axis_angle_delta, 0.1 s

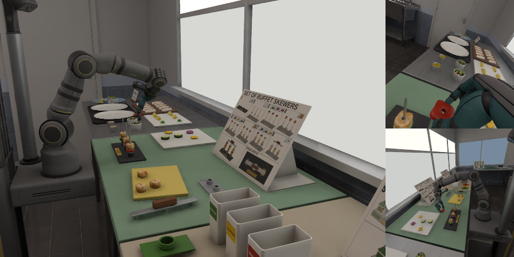R 395 180 152, -41 7 -91, 17 99 0, 17, tips 13 19 105, 13 61 106, 5 36 58. Base. Camera 129 -1328 473, 32 91 -25, 94 -33 -1

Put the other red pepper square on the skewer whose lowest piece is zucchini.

position: -2.9 0.4 0.3; rotation: -0.04 0.04 1.00 9.5; gripper: 0.3; thumb: 0.0 0.4 -0.1; index: 0.1 -0.5 -0.1; middle: 0.0 0.0 0.0
base: 0.0 0.0 0.0
